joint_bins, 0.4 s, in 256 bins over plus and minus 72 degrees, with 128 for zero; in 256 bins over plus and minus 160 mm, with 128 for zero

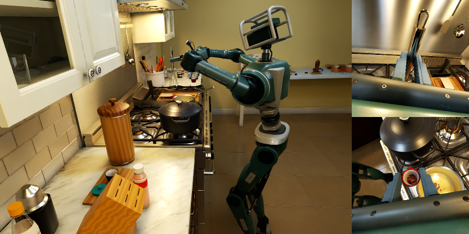R joints 104 38 -89 86 -45 70 -53, 485 -47 1210, -11 70 -70, 99 16 1, 36. L joints 121 26 -97 110 -141 90 -87, 562 83 1342, 97 16 -18, 16 -99 1, 16. Torso joints 464. Base. Camera -223 1350 1565, 49 -79 -38, -86 -51 -6

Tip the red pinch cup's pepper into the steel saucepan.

128 128 128 128 128 128 128 73 128 128 128 128 128 128 128 20 128 128 129 128
